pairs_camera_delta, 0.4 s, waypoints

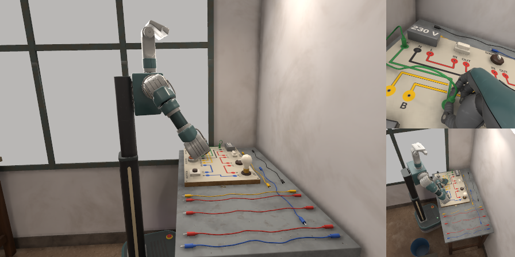R 62 169 1456, 6 84 54, 99 0 -12, 1, tips 19 35 106, 19 57 108, 7 45 63, -10 43 56, -22 42 51. Base. Camera 1323, -2 -98 -22

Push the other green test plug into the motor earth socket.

position x=+0 y=+0 z=-1 rotation rx=-0.6 ry=-0.1 rz=+0.3 grip=+1 thumb thumb_x=+0 thumb_y=-2 thumb_z=+0 index index_x=+0 index_y=+1 index_z=+0 middle middle_x=+0 middle_y=-1 middle_z=+0 ring ring_x=+0 ring_y=+0 ring_z=+0 little little_x=+0 little_y=+0 little_z=+0 | base forward=+0 left=+0 turn_left=+0.0
